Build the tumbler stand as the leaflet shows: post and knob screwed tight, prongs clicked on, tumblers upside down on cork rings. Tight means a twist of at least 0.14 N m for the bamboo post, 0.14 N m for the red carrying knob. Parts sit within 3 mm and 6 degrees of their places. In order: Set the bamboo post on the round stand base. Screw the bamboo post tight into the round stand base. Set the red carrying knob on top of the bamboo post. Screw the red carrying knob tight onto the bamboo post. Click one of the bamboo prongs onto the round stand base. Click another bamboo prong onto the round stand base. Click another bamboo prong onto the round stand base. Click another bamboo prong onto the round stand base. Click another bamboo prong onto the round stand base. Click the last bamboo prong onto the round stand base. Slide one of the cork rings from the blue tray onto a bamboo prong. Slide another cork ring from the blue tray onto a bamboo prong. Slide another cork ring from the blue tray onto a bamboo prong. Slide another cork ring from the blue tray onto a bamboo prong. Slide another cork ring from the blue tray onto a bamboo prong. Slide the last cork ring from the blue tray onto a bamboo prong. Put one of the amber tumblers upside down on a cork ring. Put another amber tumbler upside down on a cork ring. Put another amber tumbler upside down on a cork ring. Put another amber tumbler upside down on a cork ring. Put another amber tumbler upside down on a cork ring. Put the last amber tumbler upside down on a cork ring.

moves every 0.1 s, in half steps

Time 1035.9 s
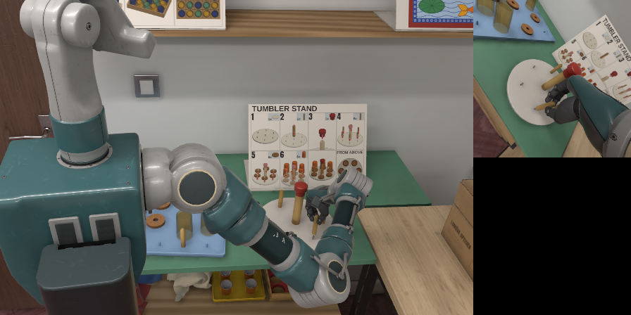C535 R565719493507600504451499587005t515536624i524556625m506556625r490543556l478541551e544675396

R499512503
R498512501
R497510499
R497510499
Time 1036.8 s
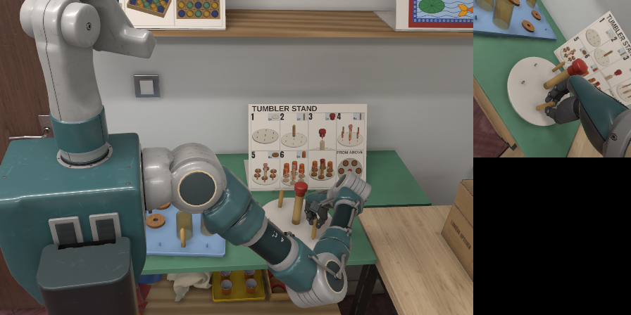C535 R565723494507600504451499587005t515536624i524556625m506556625r490543556l478541551e543676397

R497512497
R497514499
R499510498
R499508498
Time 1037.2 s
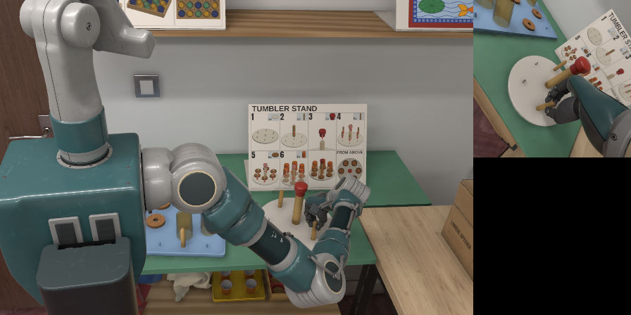C535 R565725494507600505451499587005t515536624i524556625m506556625r490543556l478541551e542677397

R497510497t500511496i498492497
R497508499
hold
R497504499
R497498499
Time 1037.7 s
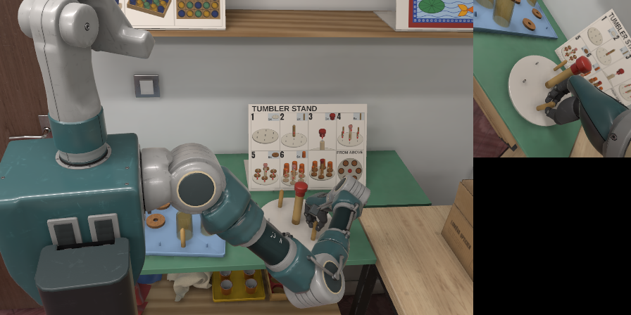C535 R564726493507600505451499587005t515535624i524556625m506555624r490543556l478541551e542677397

R499496498
R499494498
R497494499
hold
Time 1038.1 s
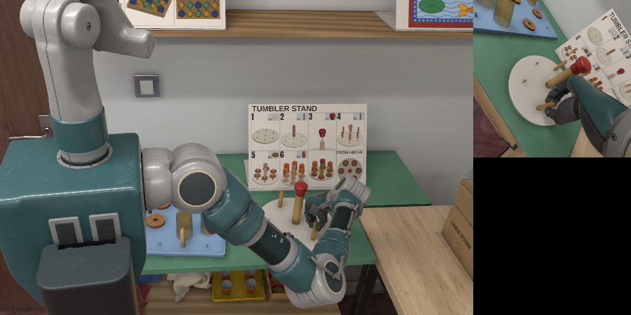C535 R565725493507600504451499587005t515535624i524556625m506555625r490543556l478541551e542677397

hold
Rt501506498i499496499m500498499
R497492499t500501500i500500501m500499500
R497470499t500499500i500501500m500501500
R494448496500498500500t500499500i500502500m500502500
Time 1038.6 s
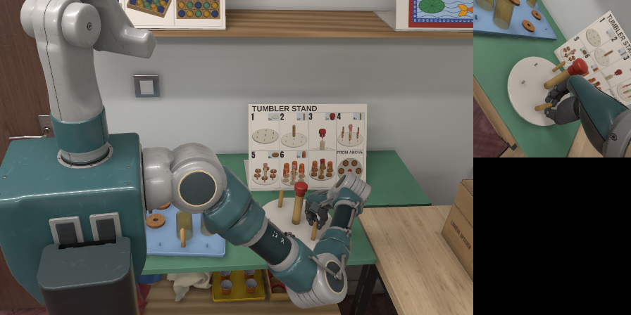C535 R565721494507600505451499587008t515533624i524557626m506555625r490543556l478541551e543676397

R468448475500480500500t500499500i500502499m500503500
R439466454499460503500t500495500i500507500m500508500r500499502l500499502
R414484437499450503500t500492500i500510500m500511500r500499504l501497503
R398494434499448503500t500494500r500497505l501498505
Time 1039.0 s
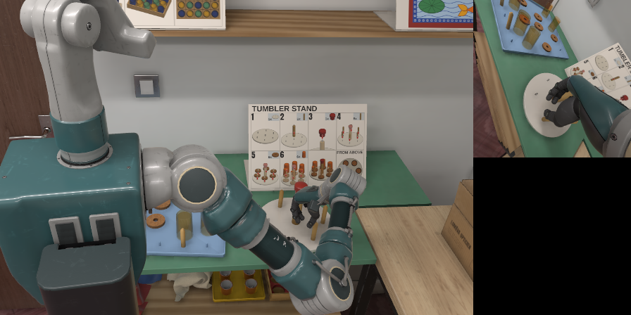C535 R551715484505600506429499571022t515528624i524565625m506565625r490542559l479539554e544674391

R382500442497446503500r500499506
R373500458495444504500r500500504
R365502478495446504500r500501503l500500502
R361502492497450503500r500500502
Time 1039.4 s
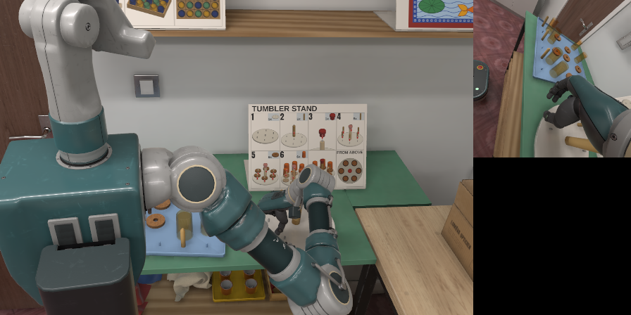C535 R525715477502600505408500539027t515526624i524568625m506568625r490541564l479539557e543675387

R361500502496452501500r500500502l500500502e494514549
R363500508496454501500
R362500513496452501500r500499501l500500502
R362500512497450503500
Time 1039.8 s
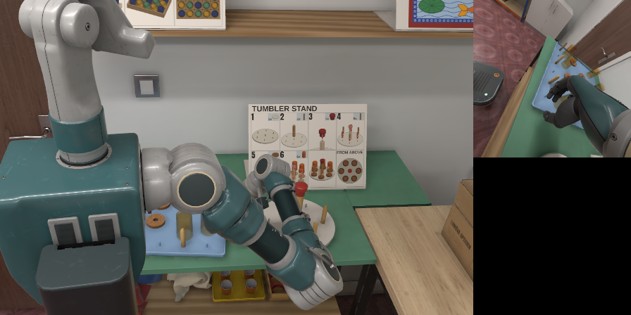C535 R497716479501600503400501506027t515526624i524568625m506568625r490540566l478539559e541678399

R360500513497448503500e462524596
R360500513496450501500e444530600
R360500513498450501500e428528604
R362498513498450501500e419524601
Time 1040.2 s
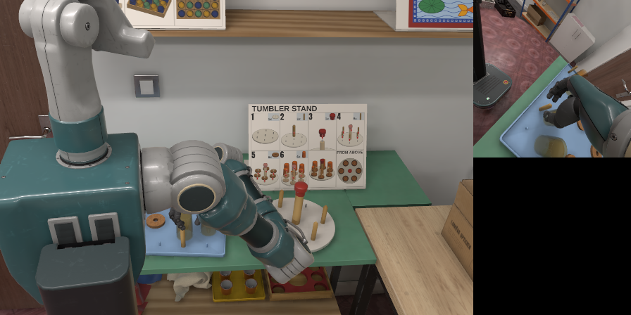C535 R468716482500600501405500470027t515526624i524568625m506568625r490540566l478539560e531683420

R362498513498450501500e407518596
R364498510500450500500
R366500511501456502500e410494589
R376502510501462502500e418486580
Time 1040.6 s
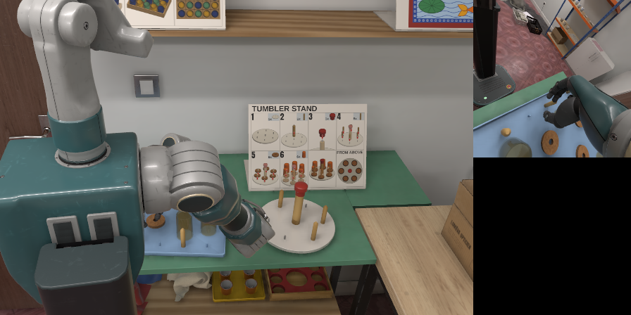C535 R440716484500600500420500440027t515526624i524568625m506568625r490540566l478539560e511685439

R409512507501466502500e431486558
R445520500501470502500
R478516497500482500500
R493506498
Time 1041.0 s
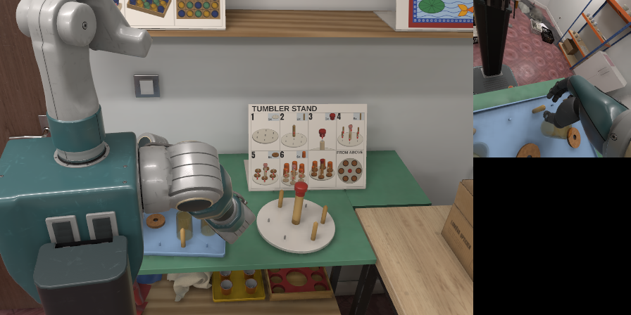C535 R430719485500600500431500427027t515526624i524568625m506568625r490540566l478539560e500683448

hold
R499500498501500502500
hold
hold
hold
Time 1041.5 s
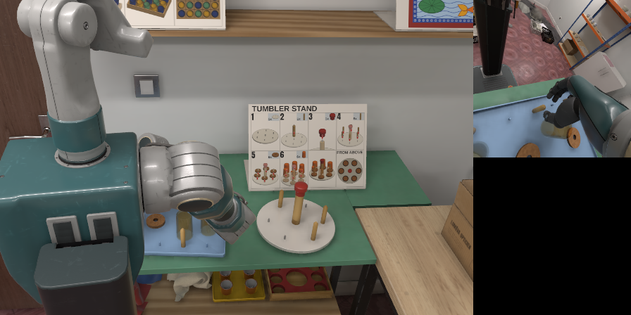C535 R430719485499600500432500427027t515526624i524568625m506568625r490540566l478539560e500683448

R499522496
R499544496
R499546496
R499530498
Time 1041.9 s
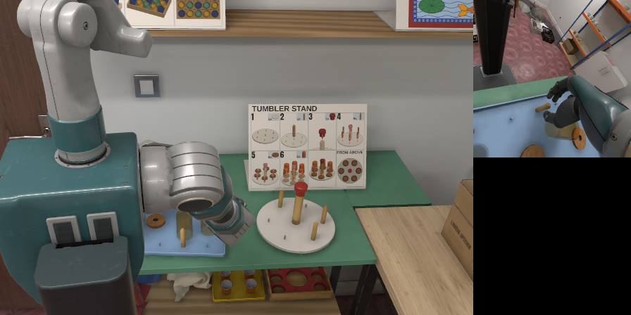C535 R430726485500600500431500427027t515526624i524568625m506568625r490540566l478539560e500684447

R499516496
hold
hold
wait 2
R497500499t500505500i500495500m500496500
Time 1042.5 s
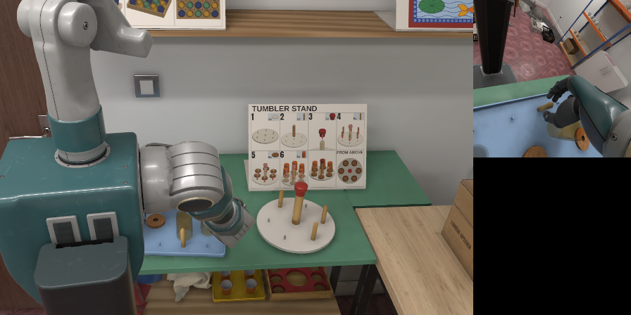C535 R430728485499600500431500427027t515526624i524568625m506568625r490540566l478539560e500685446

hold
R499500498i500494500m500496500
R499500498t500504500i500494500m500496500
Rt500504500i500494500m500496500
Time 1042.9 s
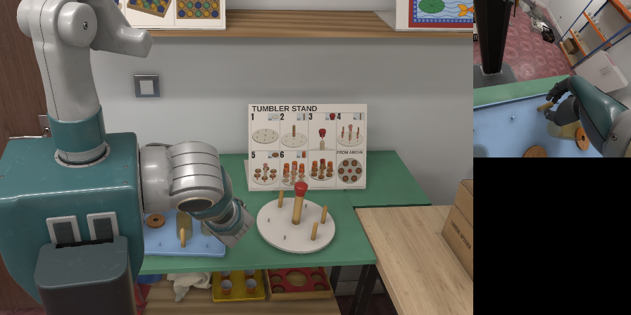C535 R431728485499600500431500427016t515531624i524561626m506563625r490540566l478539560e499684446

Rt500504500i500494500m500496500
Rt500504500i500494500m500496500
Rt500499500i500499499m500496500
Rm500496500
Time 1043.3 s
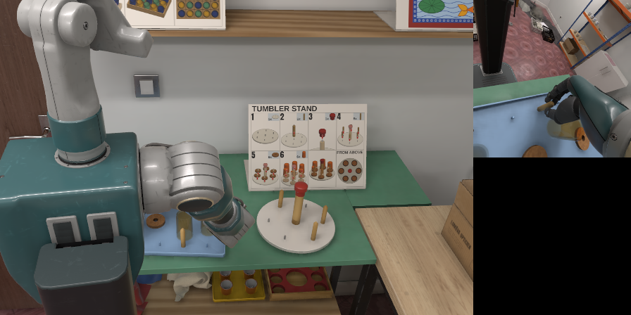C535 R431728485499600500431500427009t514533625i524557626m506558625r490540566l478539560e499684446

Ri499500499m500495500
R499492496m500495500
R499482496i500501500m500498500
R499470498t501506499i500499500m500500499l501500499
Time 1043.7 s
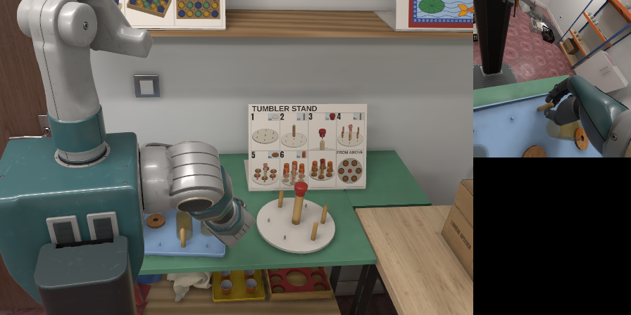C535 R430727485499600500431500427009t515531625i524557625m506554626r490540566l478539560e500684446

R499462498t501509498i500498499m500500499r500500498l501500497
R499464498t501508498r500500497
R499472498i499496498m500497498r500500497
R499484498t500507498m500496498r500500497l501500497
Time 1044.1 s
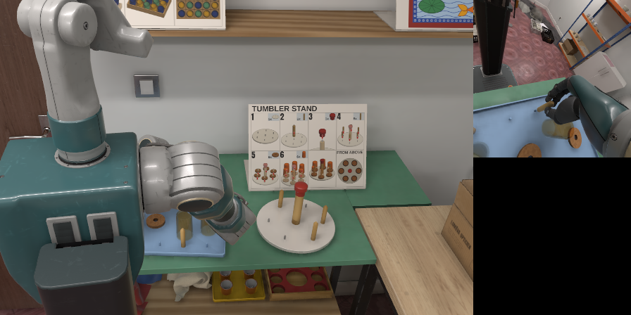C535 R431720485499600500431500427006t515535624i524558625m506555625r490540563l479539557e500683448

Ri499495499r500500497
Rr500500497
Rr500500497l500500498
R499494498500502500500l500500498
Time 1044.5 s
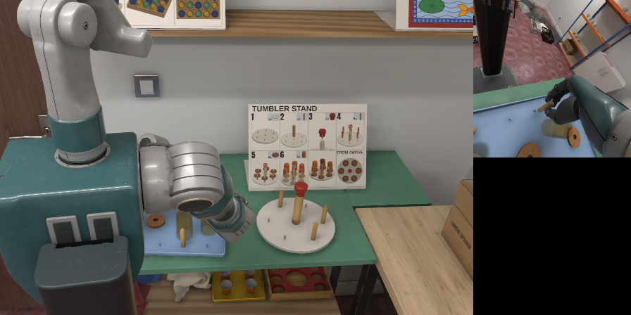C535 R431719485499600500431500427006t515535624i524557625m506554625r491540560l479539554e500683448

R502468499500512500500
R514438504499524498500r499501498l500501498e537480510
R545424514499538498500e565474505
R581430525500546500500
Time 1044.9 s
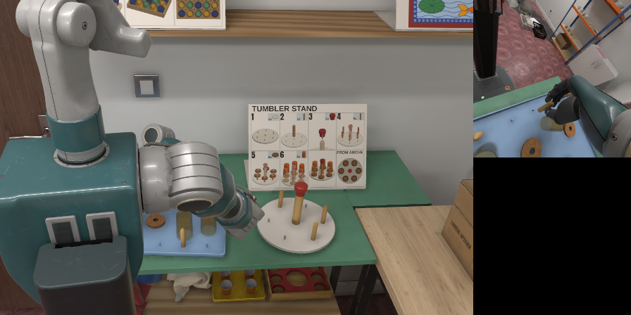C535 R435709487500600500421500439006t515535624i524557625m506554625r490540557l479540552e507680449

R605454533500548500500t501509497i498495498r500502499l500501499
R617476537497544499500t501511496i498494497m500496498
R623488542497542499500
R623492541498540501500r500502499l500501500
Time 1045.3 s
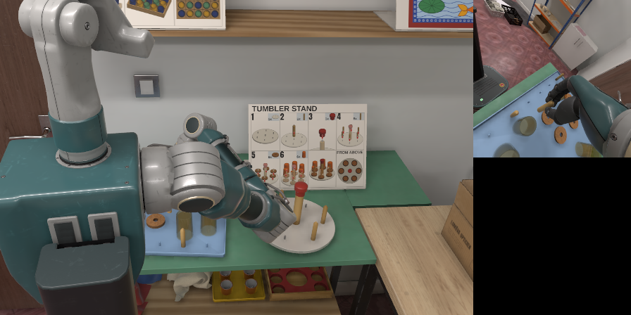C535 R459702495499600499405499467005t515535624i523557625m507554625r490542556l478541551e525676442

R622494540500540500500
R622494540499540498500
R622492540497540499500
R623492542498542501500e541476473
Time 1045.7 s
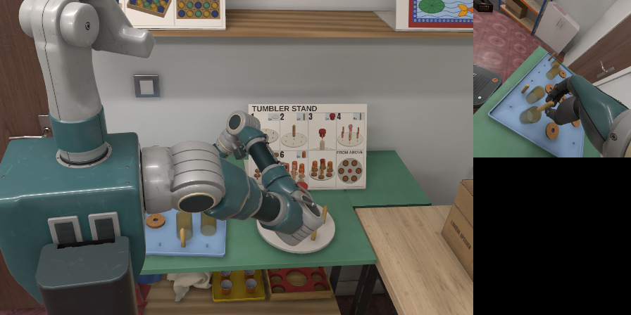C535 R485701504498600498400498496006t515535624i523557625m507554625r490543556l478542551e538670435

R624492539500542500500e536478475
R624492539500540500500
R622492540499540498500
R622492540499540498500e515482499
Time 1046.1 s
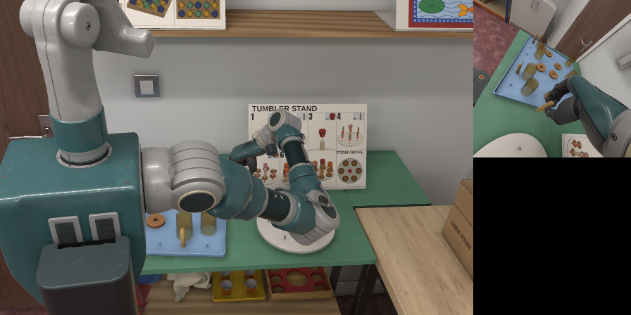C535 R511699512496600497403497525006t515535624i523557625m507554625r490543556l478542551e544665431

R622492540500540500500
R622492540500540500500
R622492540501542497500
R622494540501542497500
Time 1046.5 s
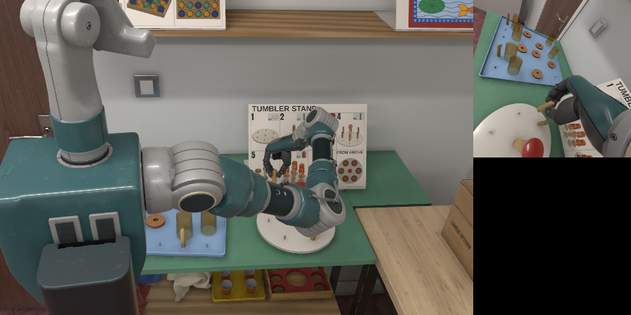C535 R537698521495600498415497552006t515535624i523557625m507554625r490543556l478542551e547660433

R620506538501544497500
R613524537501548497500
R586558527501550497500
R557588516501548497500
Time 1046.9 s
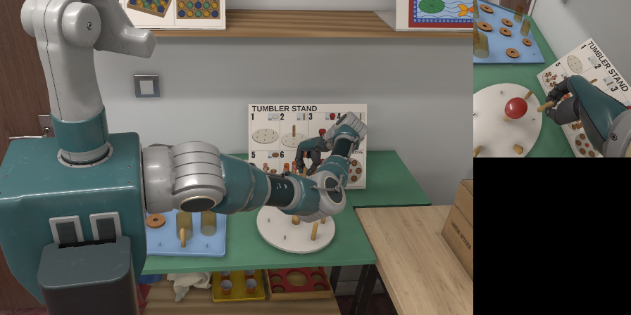C535 R560703529494600500437496577006t515535624i523557625m507554625r490543556l478542551e546657438

R525592506499536498500
R504572501501522497500
R496538499501510497500
R494514496
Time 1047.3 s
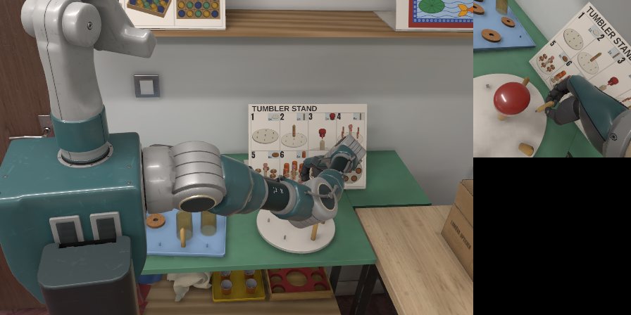C535 R564718531494600501452497588006t515535624i523557625m507554625r490543556l478542551e543661438

hold
hold
hold
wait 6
R496496495
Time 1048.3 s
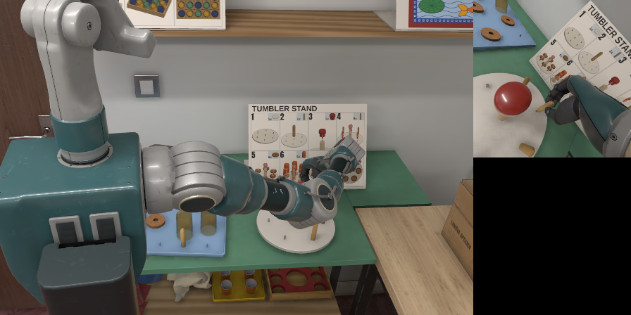C535 R564719531495600501452497588006t515535624i523557625m507554625r490543556l478542551e543661438

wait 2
R497496497
hold
Rt500510497
R499502496
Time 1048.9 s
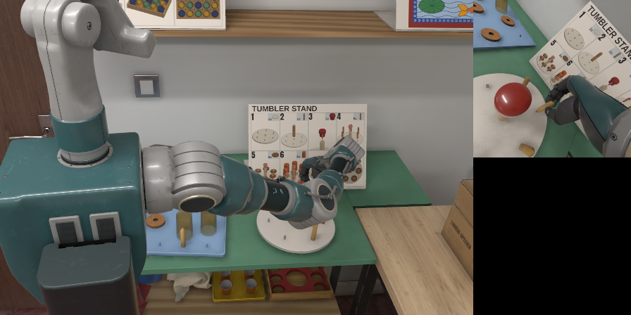C535 R564718531495600501452497588006t515535624i523557625m507554625r490543556l478542551e543661438

R499508498
R497510499
R497510497
R497510497
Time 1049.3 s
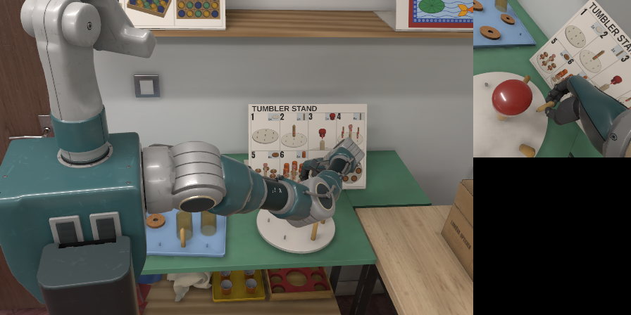C535 R564721531495600501452497588006t515535624i523557625m507554625r490543556l478542551e542662439

R497510497
R496506495
hold
hold
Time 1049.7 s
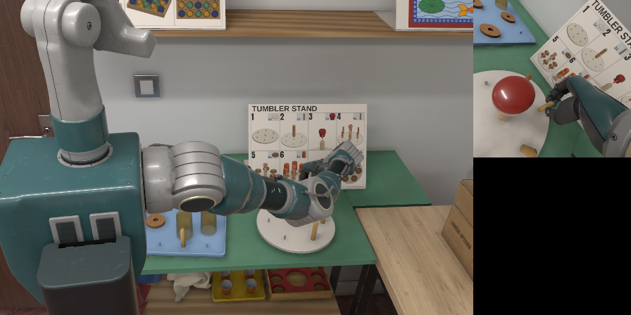C535 R564723531495600501452497588006t515535624i523557625m507554625r490543556l478542551e541662440

hold
R497504497
R497510497
R496512495
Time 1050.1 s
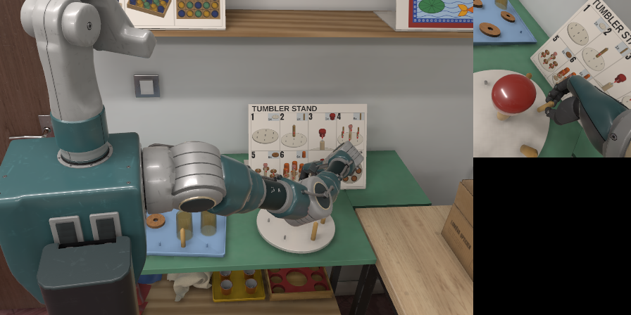C535 R564724531495600501452497588006t515535624i523557625m507554625r490543556l478542551e541662441

R498508494
R498506494
R496506495
hold
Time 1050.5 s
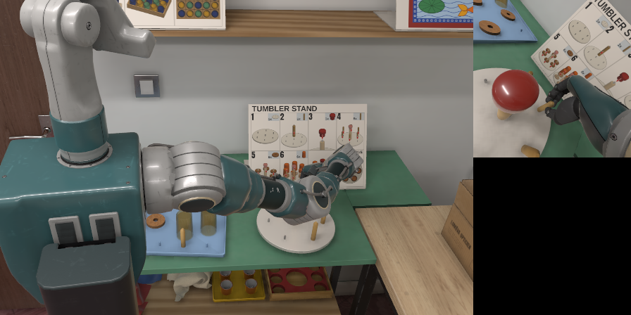C535 R564725531495600501452497588006t515535624i523557625m507554624r490543556l478542551e540662441

R497502497
R497500497
R497496497
R497492497
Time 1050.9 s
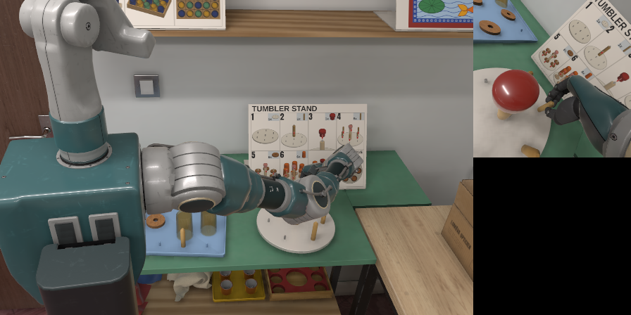C535 R564725531495600501452497588006t514535624i523557625m507554624r490543556l478542551e540662442

R497490497
hold
hold
hold
Rt500505498i500497499m499498499
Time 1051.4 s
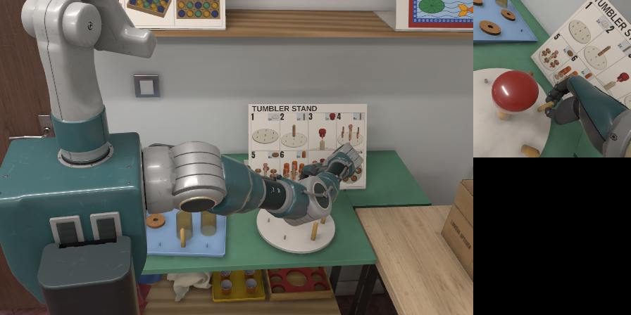C535 R564725531495600501452497588006t514534624i523557625m507554624r490543556l478542551e540662441

R497490497t500501500i500499500m500500499
R497468497t500499500i500501500m500501500
R492444496t500499500i500502500m501503500
R470430500499488498500t500499500i500503500m500503501
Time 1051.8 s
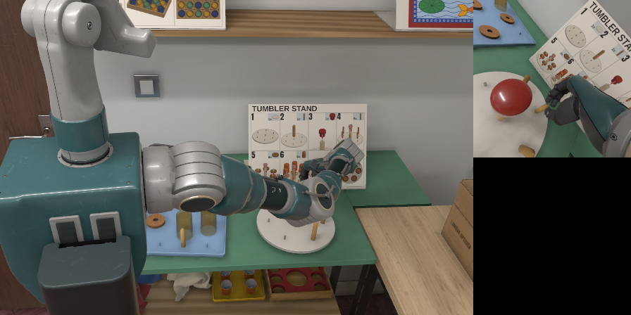C535 R564719532495600501452497588008t514533624i524557625m507555624r490543556l478542551e542661439

R440434504499474498500t500494500i500507500m500510501r500499502l500499501
R405454514501470497500t501493500i500508501m500511501r500498506l500499503
R378478520503470497500t501495500i500507500r500498504l500499503
R365496514504470494500m500505500r500497504l501498506
